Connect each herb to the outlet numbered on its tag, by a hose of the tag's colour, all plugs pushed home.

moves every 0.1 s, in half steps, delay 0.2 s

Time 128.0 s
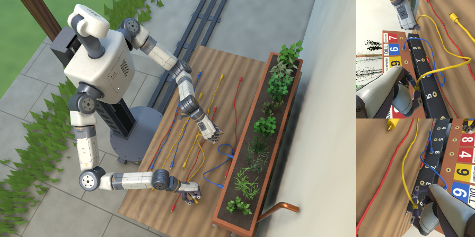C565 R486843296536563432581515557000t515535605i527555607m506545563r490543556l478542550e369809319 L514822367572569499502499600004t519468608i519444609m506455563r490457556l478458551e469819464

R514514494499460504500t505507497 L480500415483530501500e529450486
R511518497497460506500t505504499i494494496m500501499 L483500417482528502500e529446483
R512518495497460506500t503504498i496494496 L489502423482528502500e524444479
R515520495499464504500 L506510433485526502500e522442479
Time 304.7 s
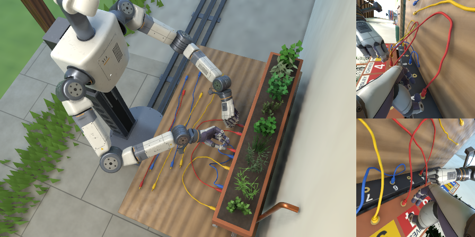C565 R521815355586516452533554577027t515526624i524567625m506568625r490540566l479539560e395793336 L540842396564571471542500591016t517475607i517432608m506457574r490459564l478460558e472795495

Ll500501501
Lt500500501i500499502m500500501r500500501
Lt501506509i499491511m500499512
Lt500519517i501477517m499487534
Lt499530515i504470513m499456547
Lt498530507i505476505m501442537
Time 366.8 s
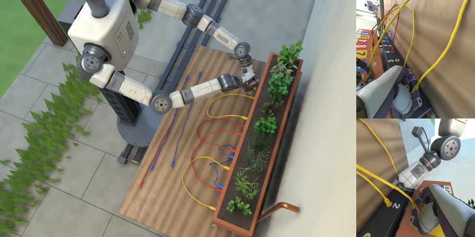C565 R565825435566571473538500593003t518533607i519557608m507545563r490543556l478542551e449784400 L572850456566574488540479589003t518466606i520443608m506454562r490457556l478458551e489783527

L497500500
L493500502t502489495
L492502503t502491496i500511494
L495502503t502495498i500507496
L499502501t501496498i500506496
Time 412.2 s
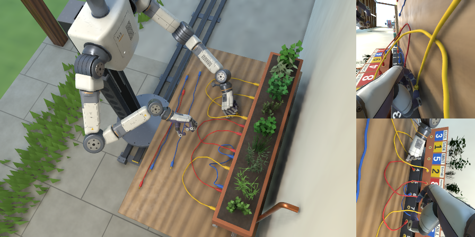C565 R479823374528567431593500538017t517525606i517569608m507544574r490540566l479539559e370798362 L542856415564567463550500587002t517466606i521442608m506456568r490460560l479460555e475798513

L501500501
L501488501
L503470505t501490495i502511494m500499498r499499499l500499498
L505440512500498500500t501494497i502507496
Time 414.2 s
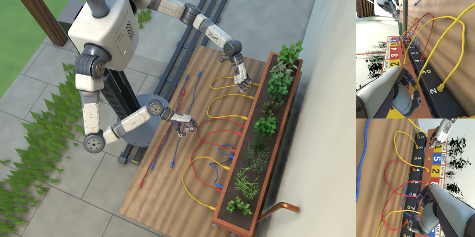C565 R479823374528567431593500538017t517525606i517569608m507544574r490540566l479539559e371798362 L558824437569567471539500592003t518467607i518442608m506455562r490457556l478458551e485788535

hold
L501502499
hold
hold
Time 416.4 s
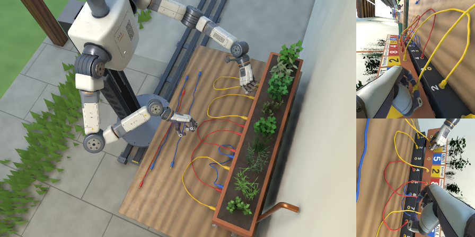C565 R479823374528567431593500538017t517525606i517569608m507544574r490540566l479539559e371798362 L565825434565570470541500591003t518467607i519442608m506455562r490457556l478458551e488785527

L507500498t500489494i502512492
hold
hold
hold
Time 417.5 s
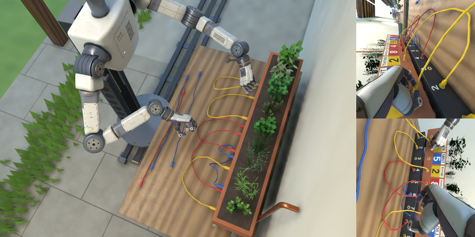C565 R479823374528567431593500538017t517525606i517569608m507544574r490540566l479539559e371798362 L565825434565570470541500591003t519467607i519442608m506455563r490457557l478458551e488785526

L517500496
L514502496
hold
hold
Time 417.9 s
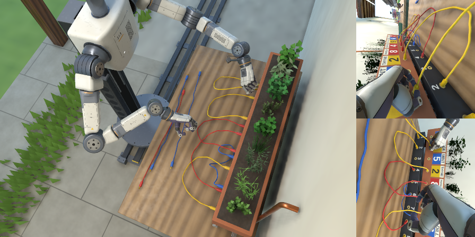C565 R479823374528567431593500538017t517525606i517569608m507544574r490540566l479539559e371798362 L566825434565570470541500591003t520466607i519442608m506455562r489457556l478458551e489784524

hold
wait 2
L507500498
L506502500t500478486i504522485
L504502498t500492496i502508496
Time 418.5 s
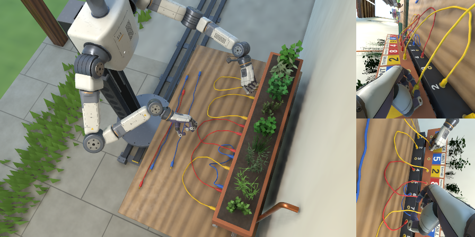C565 R479823374528567431593500538017t517525606i517569608m507544574r490540566l479539559e371798362 L566825434565570470541500591003t520466607i519442608m506455562r489457556l478458551e489784524

L503502500t500501500i500499500
Lt500504500i499497500
Lt500505500i499494500
Lt498510500i498489500m500501505r500500503l501501504
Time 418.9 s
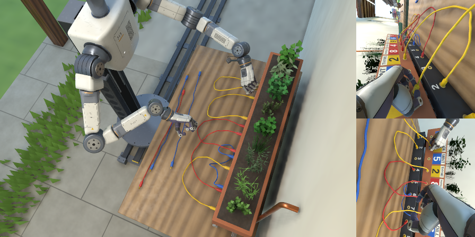C565 R479823374528567431593500538017t517525606i517569608m507544574r490540566l479539559e371798362 L566825434565570470541500591005t520468607i519441608m506455562r489457556l478458551e488784525

L496496502t498506500m500501506r500501504l501501503
L483480507t498503500i499495500m500499507r501502507l501502505
L470468513m500500506r500500504l500501502
L464462516i500501500m500500505r500499504l500500502
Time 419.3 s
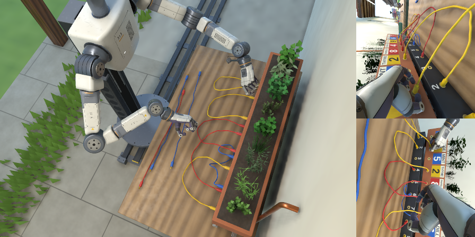C565 R479823374528567431593500538017t517525606i517569608m507544574r490540566l479539559e371798362 L565824434565570470541500591018t518476607i517431608m506456568r490459560l478460554e488784527

L465466515m500501504r500500502l500500502
L479480508t500499500r500500502
L493494502500500500500
Lr500501501l501500502
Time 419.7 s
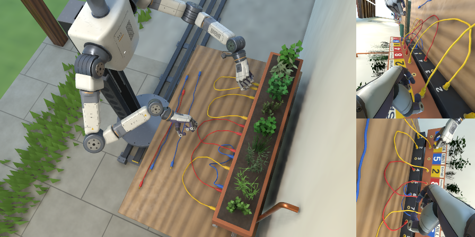C565 R479823374528567431593500538017t517525606i517569608m507544574r490540566l479539559e371798362 L559817437565570470541500591017t517475607i517431608m506456574r490459564l478460557e488785534

Lr500501501
hold
Lt500502504i500496506m500500505
Lt500512513i500485515m499496522
Lt499526517i501471516m498473543
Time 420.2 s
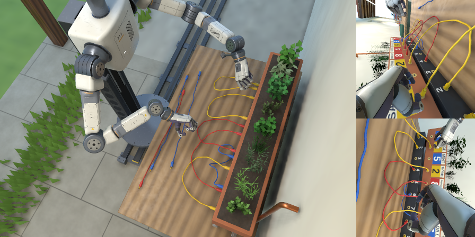C565 R479823374528567431593500538017t517525606i517569608m507544574r490540566l479539559e371798362 L559817437565570471541500591015t518474607i517432608m506457574r490459565l479461559e488785535

Lt500532511i504469508m499448543r500500501
Lt499525503i506483502m500445526
Lt498513499i506492499m502463507
Lt498505499m502483500
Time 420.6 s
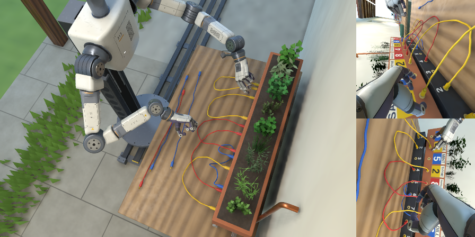C565 R479823374528567431593500538017t517525606i517569608m507544574r490540566l479539559e371798362 L559817437565570471541500591067t517499624i518402625m504432618r490459566l479461559e488785535

hold
hold
L499500501503500494500t500490501i500505501m500506500
L499500501505502488500t500484501i500512501m500512500
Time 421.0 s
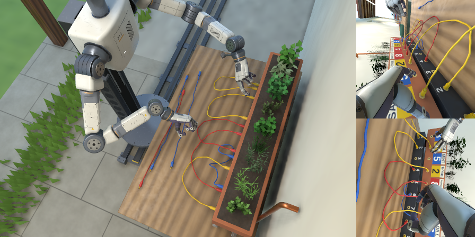C565 R479823374528567431593500538017t517525606i517569608m507544574r490540566l479539559e371798362 L559817437565570470541500591096t515512623i524394624m507394625r490459566l479460559e488785535

L497500500506504484500t500485501i500513501m500512500
L497502500507504480500t500488500i500511500m500512500
L496502502509504478500t500487500i500511500m500512500
L497502503509504478500t500486500i500510500m500512500
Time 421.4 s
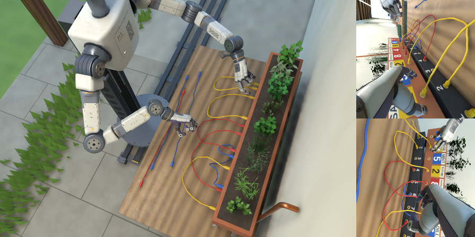C565 R479823374528567431593500538017t517525606i517569608m507544574r490540566l479539559e371798362 L559817437571565472542493590075t515496624i524407626m507406625r490459566l479460559e488785536

L497502503507504480500t500487500i500511500m500512500
L497504500509504478500t500490500i500511500m500512500
L497502500509504478500t500491500i500512500m500512500
L497500500509504478500t500500499i500502500m500501500
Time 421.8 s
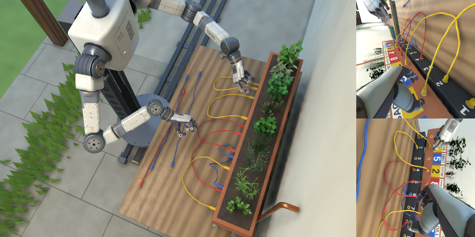C565 R479823374528567431593500538017t517525606i517569608m507544574r490540566l479539559e371798362 L558817437578556473543482589048t515482625i524419626m507419625r490459566l479460559e487786538

L496502502509504478500t500492498i499505499m500504499r500500498l500500499
L497502503507504480500t500498499i500503499r500501500l500501500
L499502501507506480500t501490498i499508498m500507498r500500498l500500499
L499502501509506478500t501485496i499510498m499509498r500500497l501500497
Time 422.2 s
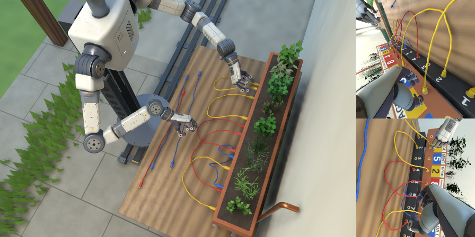C565 R479823374528567431593500538017t517525606i517569608m507544574r490540566l479539559e371798362 L558817438586544474542470586033t515476624i524428626m507427625r490459566l479460559e486787539

L497504500509504478500t500502501i500499501m500499501r500500501l500500501
L497502500509504478500t500497500i500501500m500502500r500499500l501500500
L499502501509504478500t499510503i501496501m500497502r500500502l500500502
L499502504509504478500r500500501l500500501
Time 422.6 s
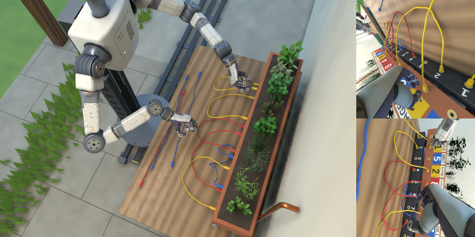C565 R479823374528567431593500538017t517525606i517569608m507544574r490540566l479539559e371798362 L558817438591532473539459582013t516464621i523437624m506435624r490460564l479461557e484788540

L499504501507504480500
L500506500506504484500
L501514499504502490500
L503520500
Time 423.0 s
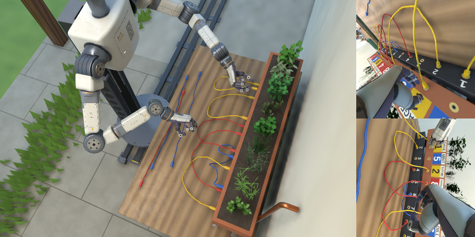C565 R479823374528567431593500538017t517525606i517569608m507544574r490540566l479539559e371798362 L558817438594519471534447578025t515473624i524433625m506433625r490460566l478461559e482791541

L504522498
L504522498
L504522498
L504520498
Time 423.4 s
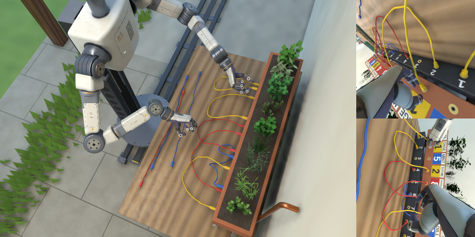C565 R479823374528567431593500538017t517525606i517569608m507544574r490540566l479539559e371798362 L558820438594516471533445577026t515473624i524433625m506433625r490460566l478461559e482792540

L503512497
hold
L500500500
Lt500494500i500504500m500505500
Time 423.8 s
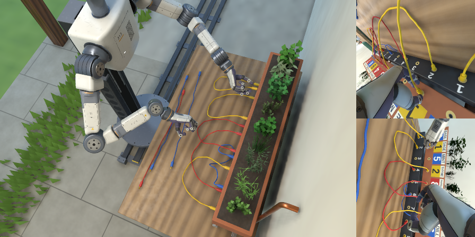C565 R479823374528567431593500538017t517525606i517569608m507544574r490540566l479539559e371798362 L559824437594516471533446577026t515473624i524433625m506433625r490460566l478461559e481793538

hold
L501502501m500505500
Lt500496500i500504500m500505500
Lt500496500m500505500
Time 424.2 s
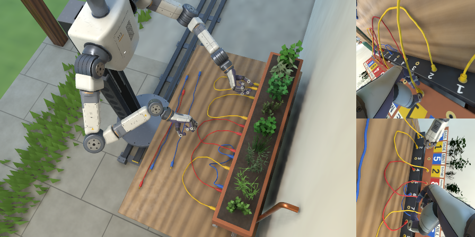C565 R479823374528567431593500538017t517525606i517569608m507544574r490540566l479539559e371798362 L559824437594516471533446577017t515469624i524436625m506437626r490460566l478461559e481793539

Lt500496500i500504500m500506500
Lt500496500i500504500m500506500
Lt500496500i500504500m500500499
L500500500t500496500i500504500
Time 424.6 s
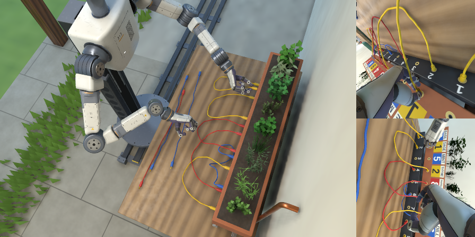C565 R479823374528567431593500538017t517525606i517569608m507544574r490540566l479539559e371798362 L559825438594516471533446577007t515464624i524441625m506443626r490460566l478461559e481793539

Lt500501500i500504500
Li500504500
Li500505500
Lt500495499i500501500m500501500
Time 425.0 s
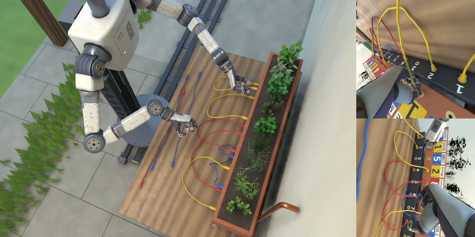C565 R479823374528567431593500538017t517525606i517569608m507544574r490540566l479539559e371798362 L559824438594516471533446577004t515463625i524446625m506442625r490460566l478461559e481793539

Lt501486496i499504498m500505498r500500498l501500498
Lt500495500i500505499m500504500r500500501l501500500
Lt500502500i500503500m500499500r500500501
Li500503500
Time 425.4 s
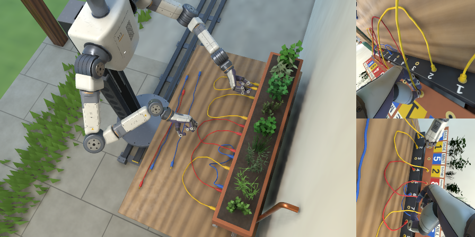C565 R479823374528567431593500538017t517525606i517569608m507544574r490540566l479539559e371798362 L559824438594516471533446577000t515460624i524449625m506442625r490460565l479461558e481793539

Lt500494499i499501500m500503499
Lt501484495i498504498m500507497r500500497l500500498
Lt502477491i497508496m500511495
Lt502476489i497510495m499512494r500500497l501500497
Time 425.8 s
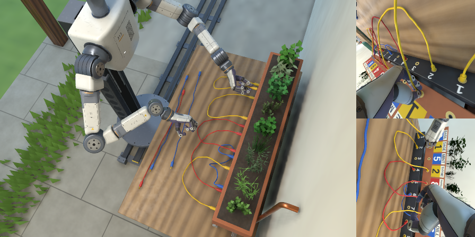C565 R479823374528567431593500538017t517525606i517569608m507544574r490540566l479539559e371798362 L559825438594516471533446577000t515461625i524450625m506442625r490460566l479461559e481793539

L500496500t502477490r500500497
L503492500r500500497l501500497
L507492498t503482493i498504498m500512495r500500497
L511496499t503482492i498505498r500500497l500500498
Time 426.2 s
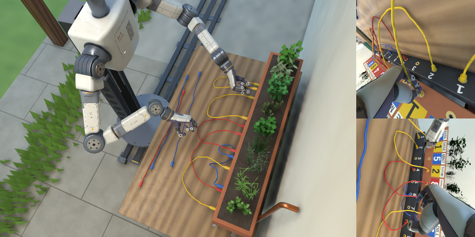C565 R479823374528567431593500538017t517525606i517569608m507544574r490540566l479539559e371798362 L559824437594516471533446577000t514457624i523454623m506440626r490460562l480461556e481793539

L515498498t504480491m500514494r500500497l500500498
L518500498i498507497l500499498
Lr500499498
Ll500499499
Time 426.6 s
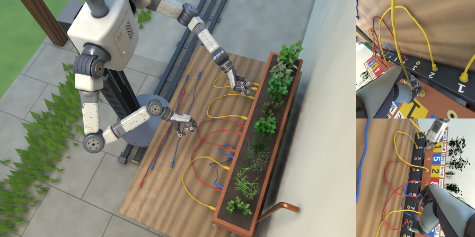C565 R479823374528567431593500538017t517525606i517569608m507544574r490540566l479539559e371798362 L559823437594516471534446577000t514457623i523452624m507440626r491460559l479461553e482792538

hold
Lr499499499l500499499
hold
L520500502
L521500503r500498499l500499500
L527500503
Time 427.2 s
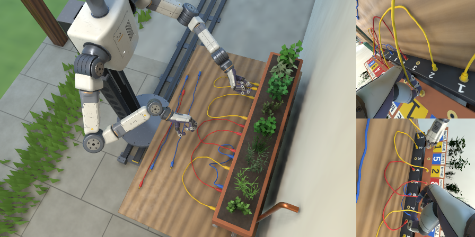C565 R479823374528567431593500538017t517525606i517569608m507544574r490540566l479539559e371798362 L559823437594516470534446577000t513457623i522452624m507440626r490459557l479459551e482792538

L533500502
L538500499t504482492i499507497m499513494
L545500498t503488495i500504498m499511496
L544500499t503492497i500502499m499509497r500501502l500501501
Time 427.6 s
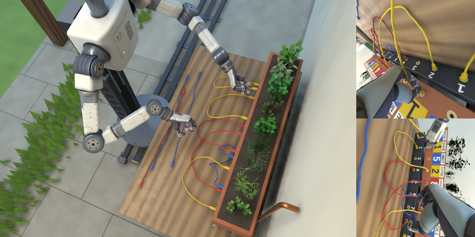C565 R478823374528567431593500537017t517525606i517569608m507544574r490540566l479539559e370798362 L559824437594516470534446577000t513456623i522452624m507439626r490457556l478458551e483791538

L544500499
L541500496t503491498i499503499m499511497r500501502l501501502
L539498492t502496500i499501500m499509499r500500502l501501502
L539502492
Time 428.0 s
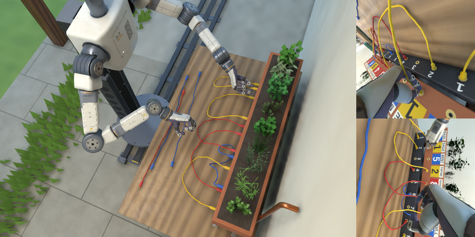C565 R478822374528567431593500538017t517525606i517569608m507544574r490540566l479539559e371798362 L560824437594517470534446577000t513455622i523451624m507438625r490458558l478459552e484790538

L539506492m499509498r500501502l500501502
L541504494
L541502494
L542500495
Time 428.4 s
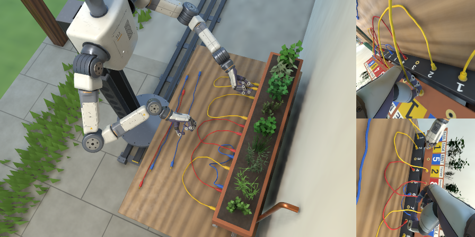C565 R478822375528567431593500538017t517525606i517569608m507544574r490540566l479539559e371798362 L560824437594516470534446577000t513456623i523451625m506439626r490458560l479460554e483790537

hold
hold
L524498500
L502498504
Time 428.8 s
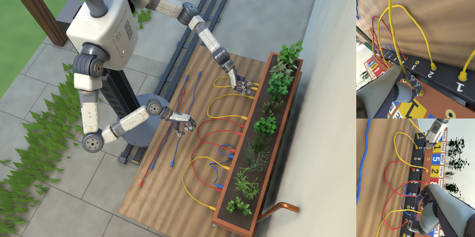C565 R478822374528567431593500538017t517525606i517569608m507544574r490540566l479539559e371798362 L560824437594516470534446577000t513456623i523451625m506439626r490459561l478460555e484790538

L496498504
Lt501495498r500500501l501500501
L502498504i500502499
L507500501
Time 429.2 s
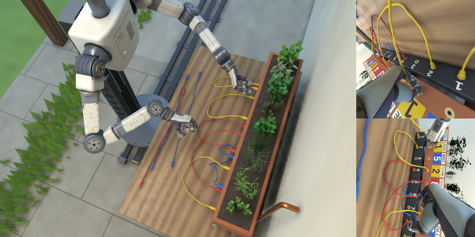C565 R480823374528567431593500537017t517525606i517569608m507544574r490540566l479539559e370798362 L561823438594516471533446577000t514457624i523451625m506438627r490459561l478460555e483791539

Lt501494498
Lt501493497i499502499m500510496
Lt501491497i499503499r500500499l500499499
Lt502490497m500511496
